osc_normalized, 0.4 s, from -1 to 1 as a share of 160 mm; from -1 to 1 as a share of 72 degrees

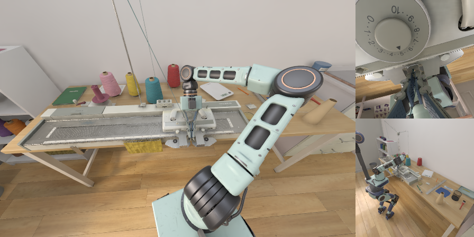R 301 -86 49, -54 16 -83, -29 -96 1, 4. Base. Camera -5 106 526, 64 -25 -72, -36 -93 0

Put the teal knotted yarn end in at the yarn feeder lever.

[-0.001, 0.000, -0.003, 0.000, 0.000, 0.000, 0.59, 0.000, 0.000, 0.000]
